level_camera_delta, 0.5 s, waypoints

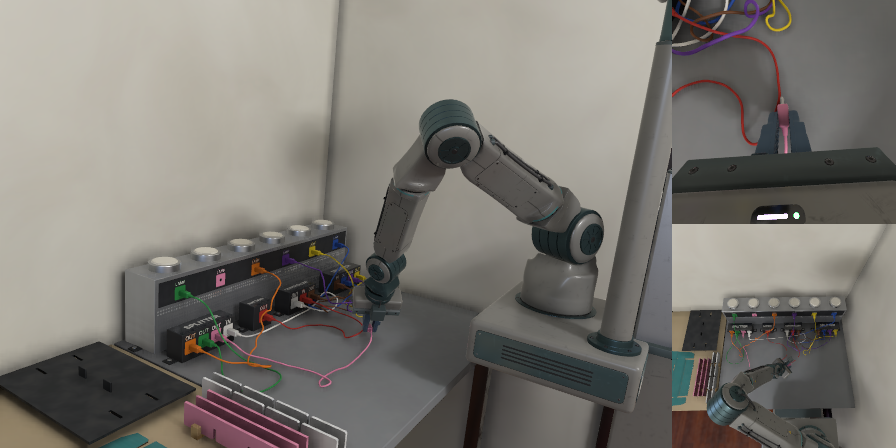R 126 539 1285, -5 87 49, 100 0 9, 12. Camera 573, 2 22 98, 100 -8 0

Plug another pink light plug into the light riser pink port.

R425419487500469500488
